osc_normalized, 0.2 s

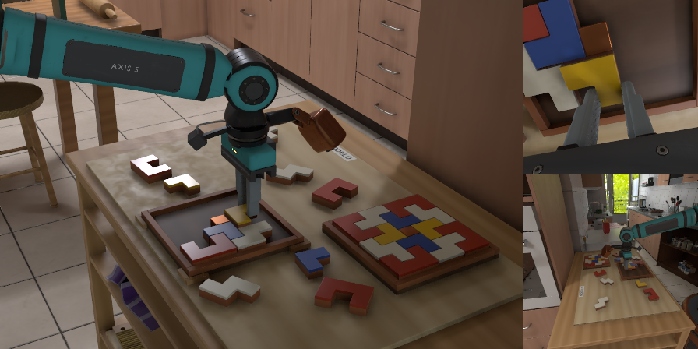R 783 88 51, 0 0 -100, -33 94 0, 24. Camera 639 -1027 704, 13 87 -47, 99 -15 0

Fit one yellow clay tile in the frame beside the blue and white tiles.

[0.000, 0.003, -0.028, 0.000, 0.000, 0.000, 0.67]
